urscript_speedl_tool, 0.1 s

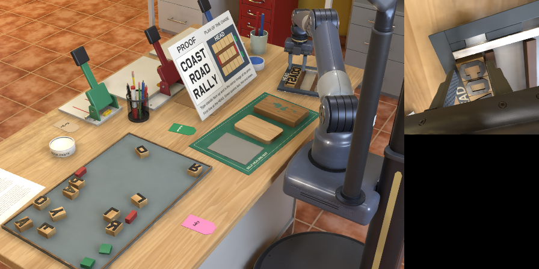R 400 1150 2155, 1 100 0, 94 0 -34, 46. Base. Camera 1189, 0 57 82, 100 0 0

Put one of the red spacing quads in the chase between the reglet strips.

speedl(in_tool([-0.043, -0.042, -0.096, 0.00, 0.00, -0.17]), a=5)
rq_move(149)
set_base([0.000, 0.000, 0.00])
